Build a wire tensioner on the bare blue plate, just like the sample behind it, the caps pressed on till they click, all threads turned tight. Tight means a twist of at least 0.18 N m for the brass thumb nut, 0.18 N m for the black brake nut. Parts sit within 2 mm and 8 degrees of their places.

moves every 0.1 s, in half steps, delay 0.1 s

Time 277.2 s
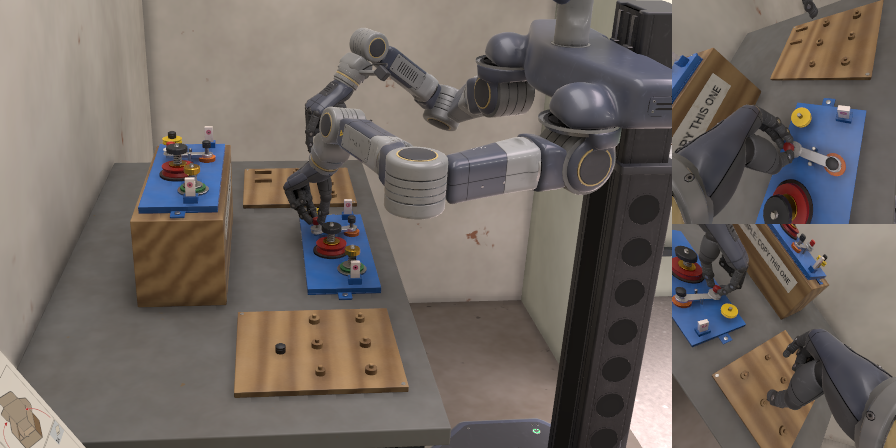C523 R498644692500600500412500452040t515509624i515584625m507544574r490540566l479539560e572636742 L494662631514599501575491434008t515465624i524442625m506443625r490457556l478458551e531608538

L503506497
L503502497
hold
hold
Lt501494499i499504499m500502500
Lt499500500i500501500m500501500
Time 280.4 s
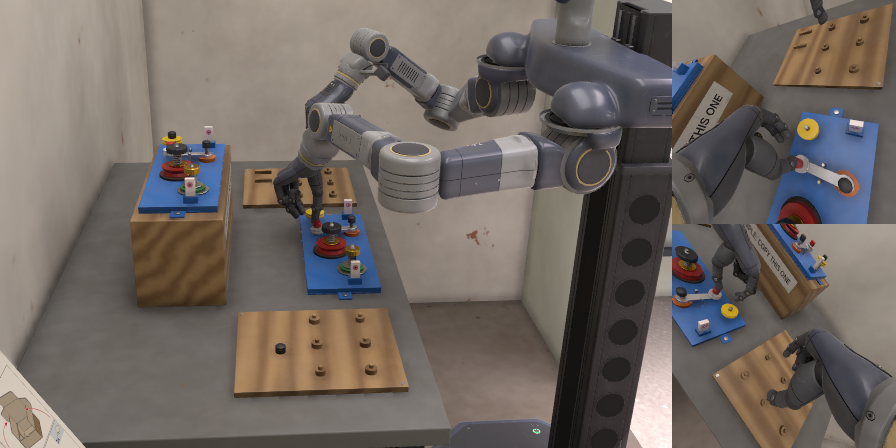C523 R499644691500600500412500452040t515509624i515584625m507544574r490540566l479539560e572636742 L488661636514599501575490434029t515475624i524432625m507431625r490460566l479461559e529608544

L505502496
L505496493e504492492
L514492486
L528492474
L529502473
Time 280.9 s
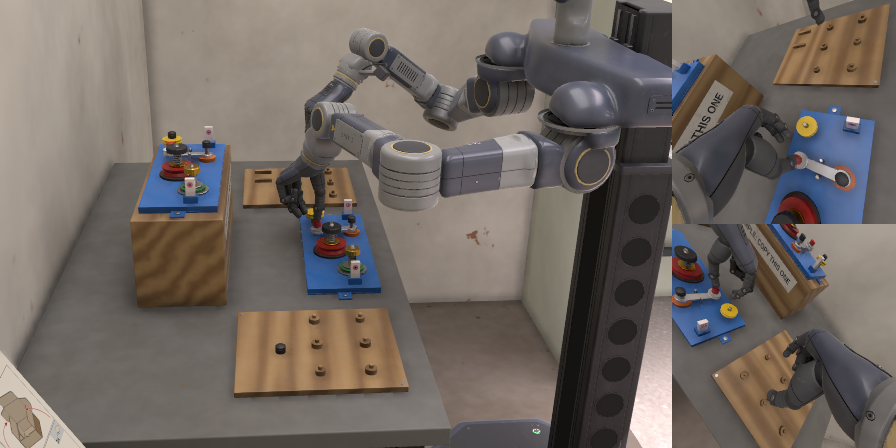C523 R498644692500600500412500452040t515509624i515584625m507544574r490540566l479539560e572636742 L490660634514599501575490434028t515474624i524432625m507431625r490460566l479461559e529606542

L518514484
L509518495
L504516499
hold
L503502500
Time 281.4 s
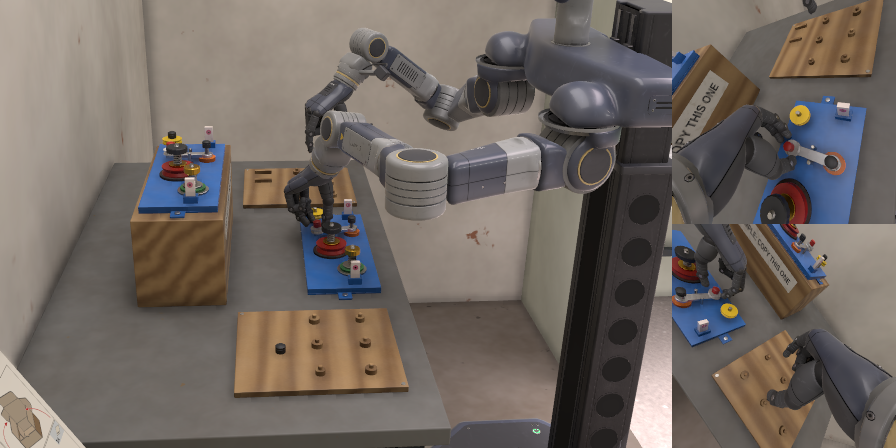C523 R498644692500600500412500452040t515509624i515584625m507544574r490540566l479539560e572636742 L494663631513599501575491434028t515474624i524432625m507431625r490460566l479461559e531608538

hold
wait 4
L502498496
hold
hold
hold
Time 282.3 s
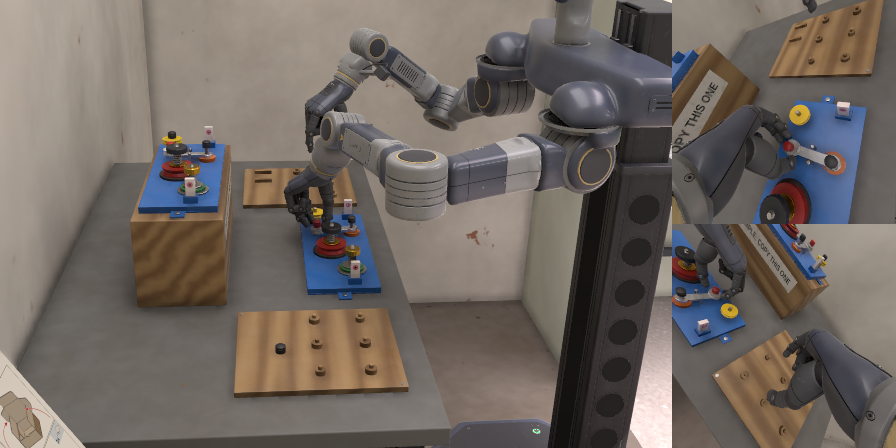C523 R498644691500600500412500452040t515509624i515584625m507544574r490540566l479539560e572636742 L494664631514599501575491434028t515474624i524432625m507431625r490460566l479461559e531608538

Lt500495500i500505500m500505500
L503500497
Li500506500m500505500
Lt500496500i500506500m500505500
L502498499i500506500m500505500
Lt500496500i500506500m500505500
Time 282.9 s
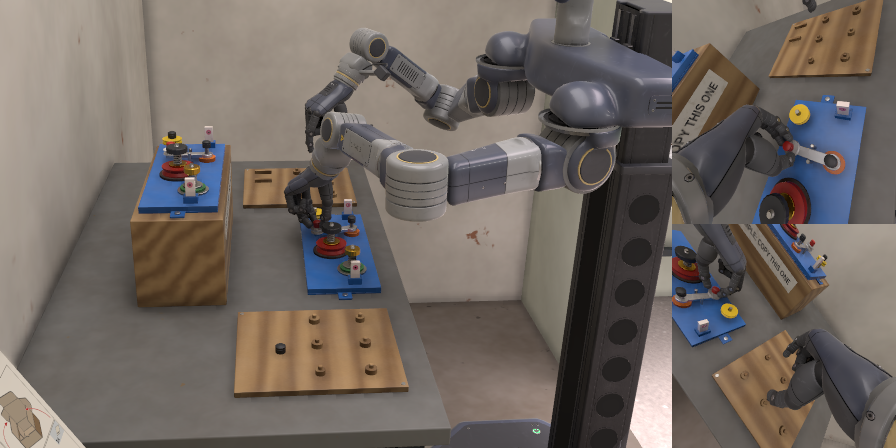C523 R498644691500600500412500452040t515509624i515584625m507544574r490540566l479539560e572636742 L494664631514599501575491434014t515468624i524440626m507439625r490460566l479461559e531608538

Lt500496500i500506500m500505500
Lt500501500i500501499m500503500
Lt501493498i499505498m499503498r500500499
Lt502484495i498508497m499506497r500500497l500500497
Lt502478492i497510496m499508496
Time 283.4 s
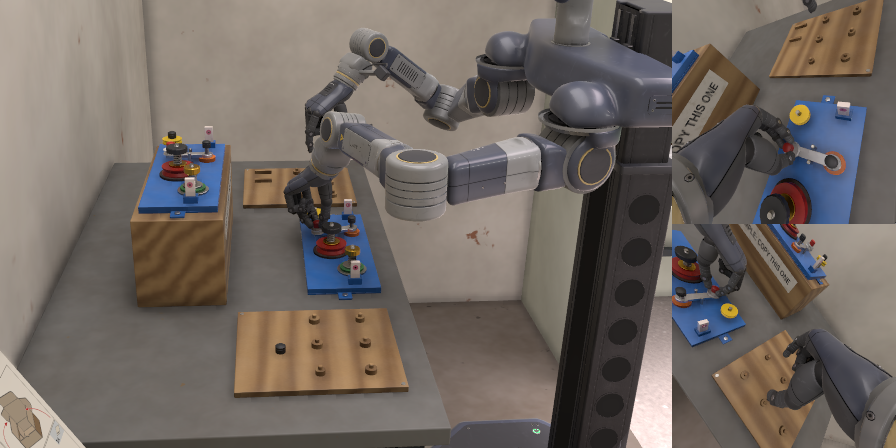C523 R498644692500600500412500452040t515509624i515584625m507544574r490540566l479539560e572636742 L494664631514599501575491434009t515467624i524443626m506443625r490460566l479461559e531608538

Lt502481493i497511496r500500497l501500497
L503496497500500506500t502481493i497512495m500508496r500500497l501499498
L506488498499500517500r500500497l501499498
L512482498498500528500r500500497l500500498e505476490
L514482498497500531500t501481493i498512496r500500497l500500498e505476490
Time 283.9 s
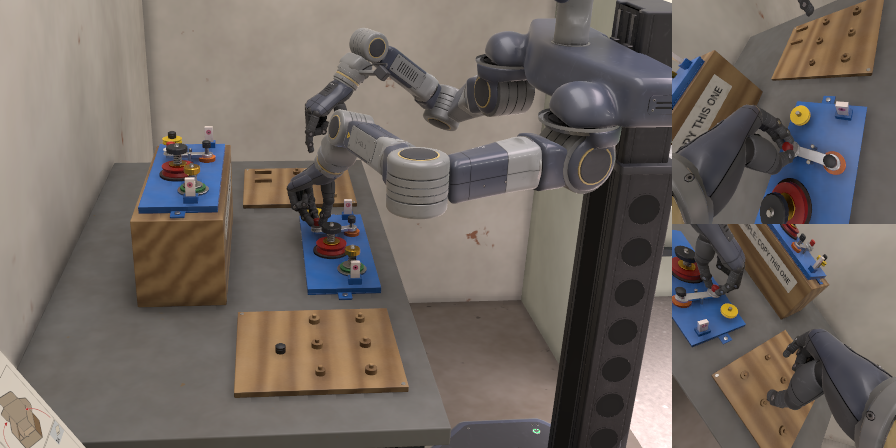C523 R498644692500600500412500452040t515509624i515584625m507544574r490540566l479539560e572636742 L494663631508600501575494434006t515465624i524443626m506444625r490460561l479460555e532607537

L514480498499500530500e505480493
L513480500498500525500r500499498l500499498
L510482499499500517500
L504486499
L502488499r500499499l500499499
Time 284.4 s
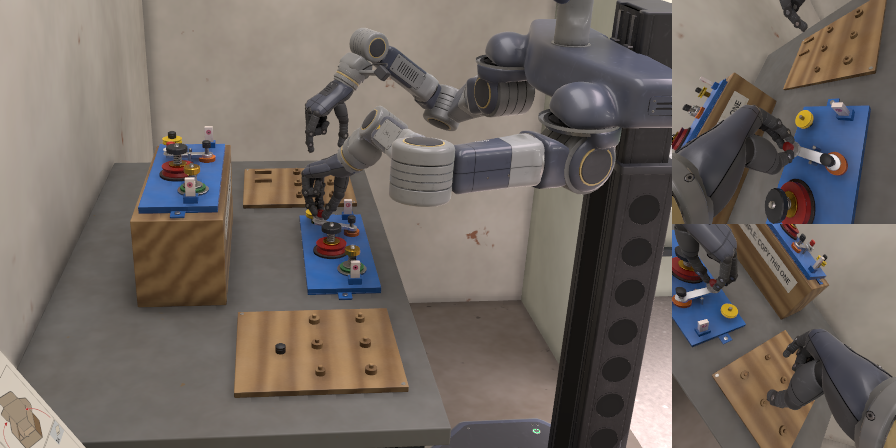C523 R498644692500600500412500452040t515509624i515584625m507544574r490540566l479539560e572636742 L496658631483599499574512434006t515465624i525444626m507443625r490459558l478459552e533602536

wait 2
Lt502481493i496512495r499499499
hold
R503498497
hold
L503496497
L503504497
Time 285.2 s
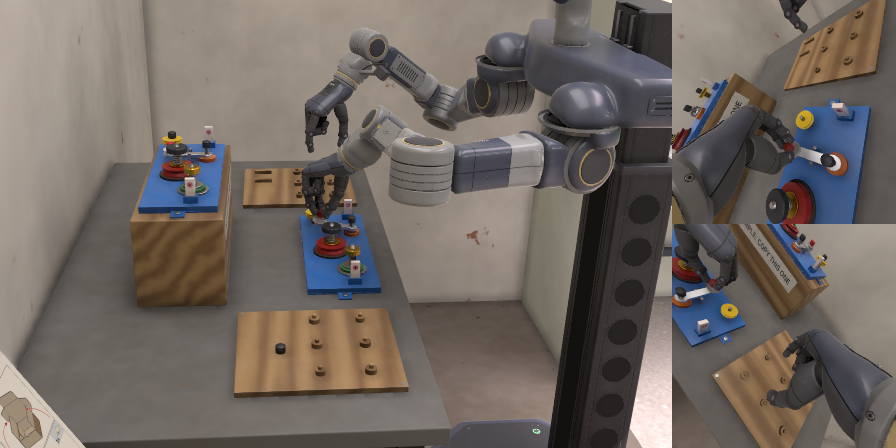C523 R498644691500600500412500452040t515509624i515584625m507544574r490540566l479539560e572636742 L496658631483599499574512434007t515465624i524443626m507444625r490458556l478458551e533602536

L500512497500500497500
L497516497501500489500
L495518497502500480500
L492516496501500473500e497504505
L492514496501500470500e495504510
